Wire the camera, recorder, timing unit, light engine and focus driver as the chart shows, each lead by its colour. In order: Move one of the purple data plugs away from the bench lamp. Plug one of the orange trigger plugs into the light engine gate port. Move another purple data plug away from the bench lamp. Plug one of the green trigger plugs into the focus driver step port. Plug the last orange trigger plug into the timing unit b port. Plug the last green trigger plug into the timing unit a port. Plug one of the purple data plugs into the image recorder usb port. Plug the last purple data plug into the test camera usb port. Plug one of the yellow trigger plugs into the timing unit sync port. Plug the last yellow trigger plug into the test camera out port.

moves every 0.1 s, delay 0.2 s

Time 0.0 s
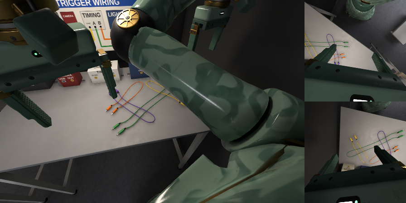C546 R544544351499600501418500443110e493519310 L469543285500600500418500442110e414487237 E465547

hold
B501501499
B503504496
L500500500 B506507493
B509510489
B512514485
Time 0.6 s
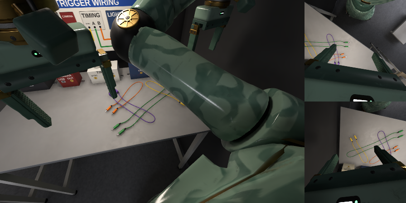C546 R544544351499600501418500443110e493519309 L469543285500600500418500442110e414487237 E465547

R500499499 B515517482
B517520479
B519523476
B522525473
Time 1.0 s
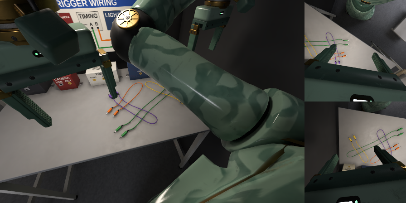C546 R544544351499600501418500443110e494519309 L469543285500600500418500442110e415487236 E465547

B524526471
B525528470
B525529469
B526529468
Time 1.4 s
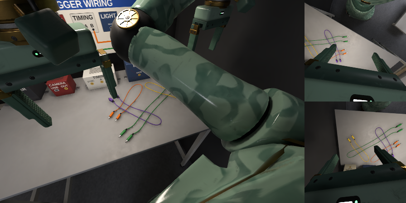C546 R544544351499600501418500443110e494519309 L469543285500600500418500442110e416487236 E465547

L500499499 B527530467
B527530468
R500500500 B526529469
B525528469
